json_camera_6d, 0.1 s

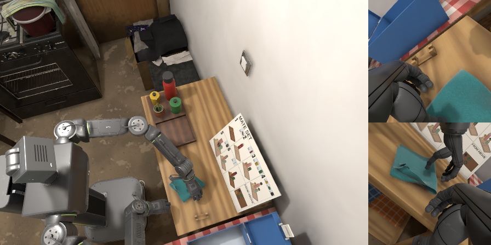R -118 423 1192, 5 44 90, 96 -27 8, 40, tips 13 13 104, 17 65 105, 4 66 105, -10 66 102, -23 67 92. L 42 372 1238, 3 44 90, -49 -77 40, 49, tips 12 -8 104, 18 -70 105, 4 -70 105, -11 -71 102, -23 -73 92. Base. Camera 1300, -4 -44 -90
{"right": {"position": [-0.118, 0.423, 1.192], "rotation": [-0.276, -0.856, 0.436, 0.960, -0.268, 0.080], "gripper": 0.040, "thumb": [0.013, 0.013, 0.104], "index": [0.017, 0.065, 0.105], "middle": [0.004, 0.066, 0.105], "ring": [-0.010, 0.066, 0.102], "little": [-0.023, 0.067, 0.092]}, "left": {"position": [0.042, 0.372, 1.238], "rotation": [-0.870, 0.455, -0.191, -0.492, -0.774, 0.398], "gripper": 0.049, "thumb": [0.012, -0.008, 0.104], "index": [0.018, -0.070, 0.105], "middle": [0.004, -0.070, 0.105], "ring": [-0.011, -0.071, 0.102], "little": [-0.023, -0.073, 0.092]}, "base": [0.000, 0.000, 0.000]}

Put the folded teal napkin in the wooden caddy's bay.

{"right": {"position": [-0.118, 0.423, 1.192], "rotation": [-0.276, -0.856, 0.438, 0.960, -0.268, 0.081], "gripper": 0.041, "thumb": [0.013, 0.013, 0.104], "index": [0.018, 0.065, 0.105], "middle": [0.003, 0.067, 0.105], "ring": [-0.011, 0.065, 0.103], "little": [-0.023, 0.067, 0.092]}, "left": {"position": [0.045, 0.375, 1.235], "rotation": [-0.870, 0.455, -0.191, -0.492, -0.773, 0.399], "gripper": 0.049, "thumb": [0.012, -0.008, 0.104], "index": [0.018, -0.071, 0.105], "middle": [0.004, -0.070, 0.105], "ring": [-0.011, -0.071, 0.102], "little": [-0.024, -0.072, 0.092]}, "base": [0.000, 0.000, 0.000]}
